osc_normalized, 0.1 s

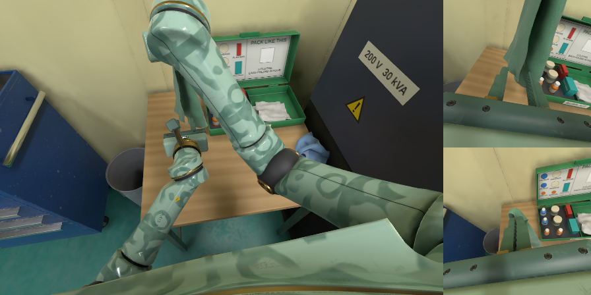R 555 0 431, 82 7 -57, 8 -100 -1, 2. L 520 16 219, 96 -1 -29, -1 -100 -1, 32. Base. Head -11 56. Camera 105 -14 688, 55 -11 -83, -20 -98 0

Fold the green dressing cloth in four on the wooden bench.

[0.000, 0.000, 0.000, 0.000, 0.000, 0.000, 0.93, 0.000, 0.000, 0.000, 0.000, 0.000, 0.000, 0.43, 0.000, 0.000, 0.000, 0.000, 0.000]
